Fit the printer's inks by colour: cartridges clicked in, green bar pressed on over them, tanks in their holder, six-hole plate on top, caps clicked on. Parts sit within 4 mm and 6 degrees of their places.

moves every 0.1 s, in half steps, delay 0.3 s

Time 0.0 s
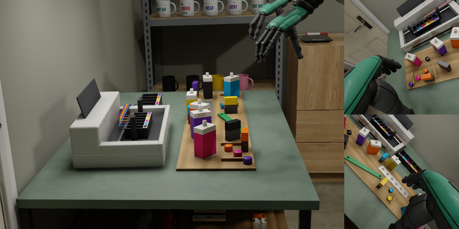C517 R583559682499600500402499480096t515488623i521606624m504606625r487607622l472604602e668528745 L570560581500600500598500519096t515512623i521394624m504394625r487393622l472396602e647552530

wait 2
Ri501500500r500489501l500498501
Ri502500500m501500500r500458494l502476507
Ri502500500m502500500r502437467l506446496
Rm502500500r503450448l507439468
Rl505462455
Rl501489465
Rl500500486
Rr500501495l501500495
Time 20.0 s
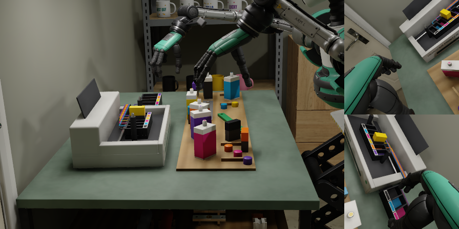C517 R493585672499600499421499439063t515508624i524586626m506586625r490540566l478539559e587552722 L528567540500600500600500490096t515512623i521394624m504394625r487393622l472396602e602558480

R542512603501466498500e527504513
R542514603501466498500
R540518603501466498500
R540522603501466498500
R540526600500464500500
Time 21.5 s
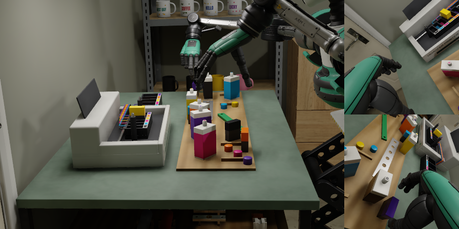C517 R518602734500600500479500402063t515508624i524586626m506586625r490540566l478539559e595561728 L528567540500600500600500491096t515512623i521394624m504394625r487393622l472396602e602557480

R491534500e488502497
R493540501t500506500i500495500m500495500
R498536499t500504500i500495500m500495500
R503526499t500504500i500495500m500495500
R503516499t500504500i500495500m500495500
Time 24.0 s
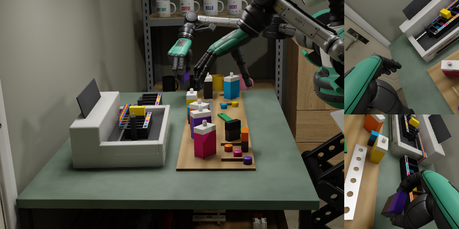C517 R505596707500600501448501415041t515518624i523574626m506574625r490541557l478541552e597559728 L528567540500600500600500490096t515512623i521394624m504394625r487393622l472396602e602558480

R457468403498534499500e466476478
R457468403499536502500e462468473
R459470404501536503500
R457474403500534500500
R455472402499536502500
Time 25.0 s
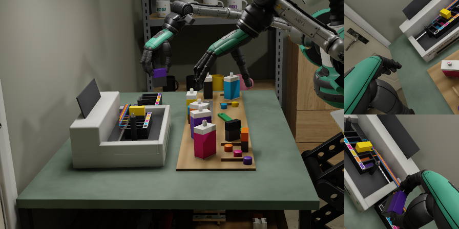C517 R483581656500600499408500462041t515518624i523574626m506574625r490542556l478542551e577547713 L528567540500600500600500491096t515512623i521394624m504394625r487393622l472396602e602557480

R459496404499538502500
R462512412499532502500
R468534426500526500500
R481554456500516500500
R493562486
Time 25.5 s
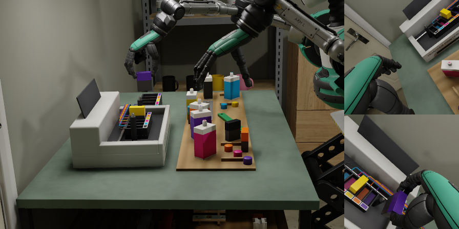C517 R472578630500600499400500494041t515518624i523574626m506574625r490542556l478542551e563539689 L528567540500600500600500491096t515512623i521394624m504394625r487393622l472396602e602558480

R500556500
R501538503e499512506
R502520501e502504505
Re503498504
hold
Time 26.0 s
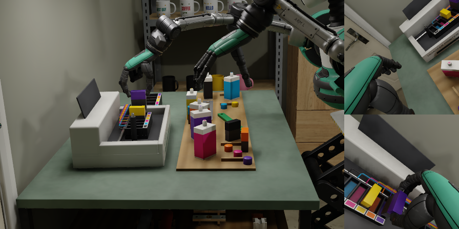C517 R469591622500600499400500504041t515518624i523574626m506574625r490542556l478542551e558544678 L528567541500600500600500490096t515512623i521394624m504394625r487393622l472396602e602558480

hold
hold
hold
R500500500
R499504502
R499508502
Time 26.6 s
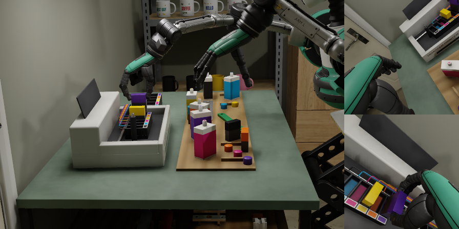C517 R469593622500600499400500504041t515518624i523574626m506574625r490542556l478542551e558545678 L528567540500600500600500491096t515512623i521394624m504394625r487393622l472396602e602558480

R499510502
R500510500
R501510498
R503506499
R502502501
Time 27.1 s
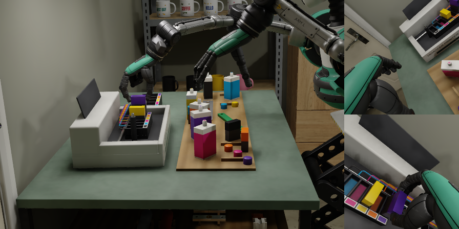C517 R468595622500600499400500504041t515518624i523574626m506574625r490542556l478542551e558545678 L528567540500600500600500491096t515512623i521394624m504394625r487393622l472396602e602558480

hold
hold
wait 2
R500502500
Rt500518497i500492499m499491498r500501500
hold
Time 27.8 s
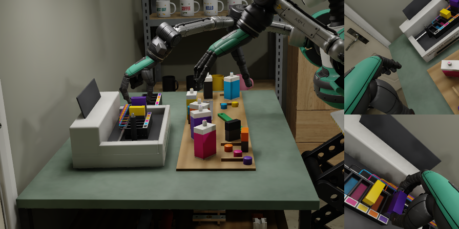C517 R468596622500600499400500504041t515518624i523574626m506574625r490542556l478542551e558546679 L528567540500600500600500491096t515512623i521394624m504394625r487393622l472396602e602558480

hold
R500510500t501528493i499486497m500486496l501499501
R500518500t503540485i498479494m500479492
R502526501t504541484
R502534501t505542484i498479494m499478492
R499536502l500501500
R502536501t505542484
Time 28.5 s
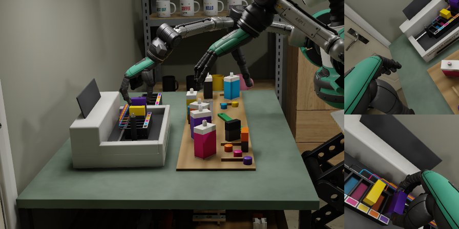C517 R468597622499600499400499504039t514519624i524573625m507574625r490543556l479541551e558547679 L528567540499600500600501490096t515512623i521394624m504394625r487393622l472396602e602558480

R500542500
R499546502
R499546502
hold
hold
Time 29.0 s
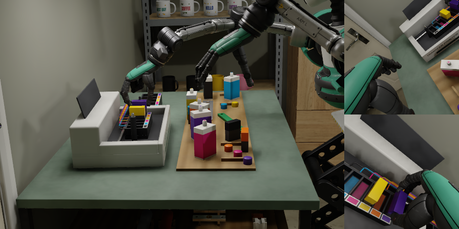C517 R469600622498600498400498504039t514519624i525573625m507574625r490543556l478542551e557548679 L529567540499600500600501490096t515512623i521394624m504394625r487393622l472396602e602558480

R499518502501500498500t502522495i498489498m499489497
R501504503500500500500t500499500i500499500m500499500e504492506
R501502503i500501500m500501500
R502496501t500499500i500501500m500501500
R505476498t500499500i500502500m500502500
R512454492499496502500t500498500i500502500m500502500
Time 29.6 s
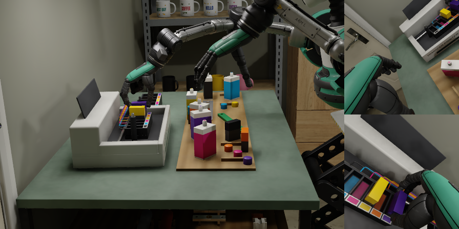C517 R468600622499600498400499504042t515517624i525574625m507575625r490543556l478542551e557548679 L528567540500600500600500491096t515512623i521394624m504394625r487393622l472396602e602558480

R533448482500484500500t500493500i500508500m500508500r500499502l500498502
R552458473500472500500t500491500i499511500m500511500r500498506l500499503
R562472467500466500500i499507500m500507500r500499505l501498505e515482534
R565484464501464498500r500499503l500499503e514488531
R568492463501462498500t501499500r500500502e512494527
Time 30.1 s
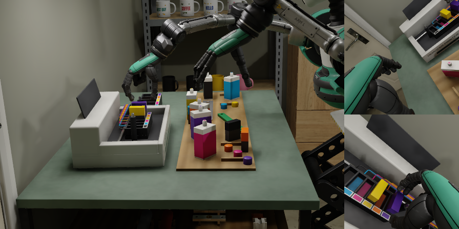C517 R473592620498600498400498497054t514512624i525581625m507581625r490542557l478541552e559545681 L528567540500600500600500490096t515512623i521394624m504394625r487393622l472396602e602557480

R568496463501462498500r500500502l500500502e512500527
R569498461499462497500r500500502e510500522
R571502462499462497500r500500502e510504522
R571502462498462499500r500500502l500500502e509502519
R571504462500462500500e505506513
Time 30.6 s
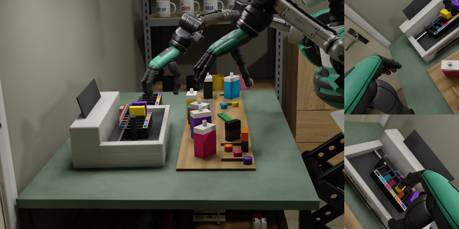C517 R490589611499600499407499464064t515507624i524586625m507586625r490541563l478540557e562542690 L528567540500600500600500491096t515512623i521394624m504394625r487393622l472396602e602558480

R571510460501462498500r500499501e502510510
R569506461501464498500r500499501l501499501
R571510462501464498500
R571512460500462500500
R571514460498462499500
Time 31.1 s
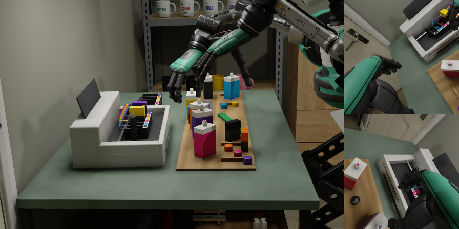C517 R509590601499600499424499435064t515507624i524586625m507586625r490541566l478540559e564543694 L528567540500600500600500490096t515512623i521394624m504394625r487393622l472396602e602557480

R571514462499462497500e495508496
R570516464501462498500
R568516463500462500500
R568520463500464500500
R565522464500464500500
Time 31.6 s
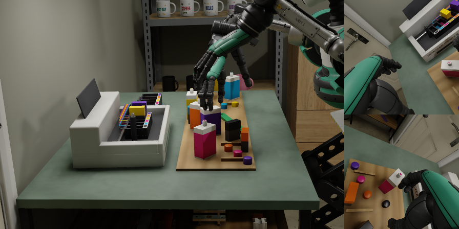C517 R527593591500600499450500413064t515507624i524586625m507586625r490540566l479539560e563546694 L528567540500600500600500491096t515512623i521394624m504394625r487393622l472396602e602557480

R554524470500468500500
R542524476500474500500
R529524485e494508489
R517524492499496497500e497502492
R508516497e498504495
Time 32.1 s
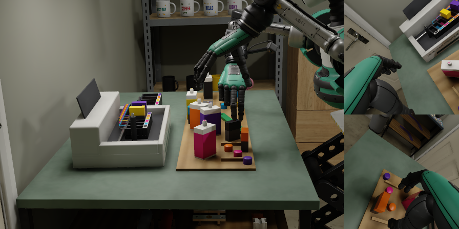C517 R543599582499600500479500402064t515507624i524586625m507586625r490540566l479539560e561550690 L528567540500600500600500491096t515512623i521394624m504394625r487393622l472396602e602558480

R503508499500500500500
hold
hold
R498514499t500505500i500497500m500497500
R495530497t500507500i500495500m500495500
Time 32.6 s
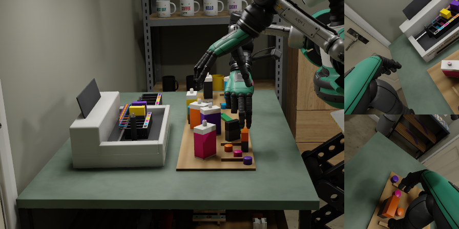C517 R546603580500600500483500401064t515507624i524586625m507586625r490540566l479539560e560552688 L528567540500600500600500490096t515512623i521394624m504394625r487393622l472396602e602558480

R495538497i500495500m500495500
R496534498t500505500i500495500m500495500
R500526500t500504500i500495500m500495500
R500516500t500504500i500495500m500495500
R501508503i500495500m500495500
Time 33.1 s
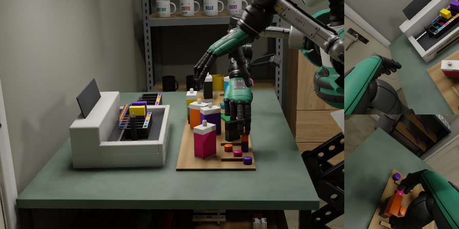C517 R545609580500600500483500401053t515513624i524581625m507581625r490540566l479539560e559554687 L528567540500600500600500491096t515512623i521394624m504394625r487393622l472396602e602558480

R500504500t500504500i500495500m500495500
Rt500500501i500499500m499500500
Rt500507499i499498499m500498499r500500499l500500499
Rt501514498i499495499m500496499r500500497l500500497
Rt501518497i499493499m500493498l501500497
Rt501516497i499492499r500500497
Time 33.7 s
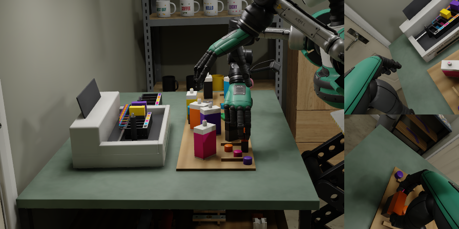C517 R545612580500600500483500401044t515516625i524575625m506575625r490540566l479539560e559556687 L528567540500600500600500491096t515512623i521394624m504394625r487393622l472396602e602558480

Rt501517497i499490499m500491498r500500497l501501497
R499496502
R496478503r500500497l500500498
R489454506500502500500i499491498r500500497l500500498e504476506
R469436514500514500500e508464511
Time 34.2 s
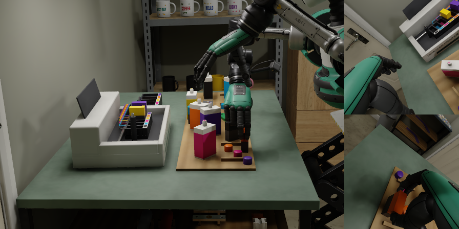C517 R545612580500600500483500401041t515519624i524574625m507575625r491540562l479539555e559556687 L528567540500600500600500491096t515512623i521394624m504394625r487393622l472396602e602558480

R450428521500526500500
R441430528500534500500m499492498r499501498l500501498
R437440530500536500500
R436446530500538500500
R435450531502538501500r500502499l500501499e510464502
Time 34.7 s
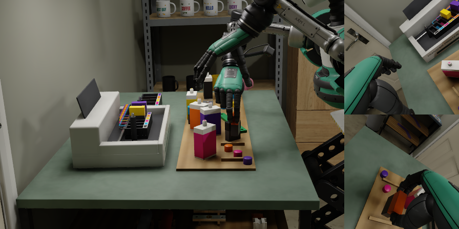C517 R538599583500600500471500404041t515518624i524574625m507575625r491540558l479540553e560550689 L528567540500600500600500490096t515512623i521394624m504394625r487393622l472396602e602558480

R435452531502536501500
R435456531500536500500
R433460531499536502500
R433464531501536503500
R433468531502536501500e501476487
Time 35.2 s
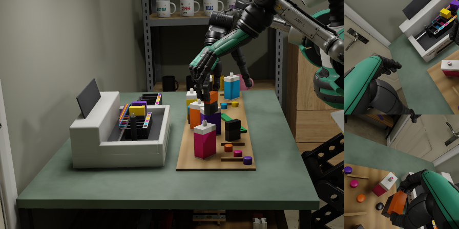C517 R521585591500600500441500419041t515518624i523574625m506575625r490542556l478541551e563542691 L528567540500600500600500491096t515512623i521394624m504394625r487393622l472396602e602558480

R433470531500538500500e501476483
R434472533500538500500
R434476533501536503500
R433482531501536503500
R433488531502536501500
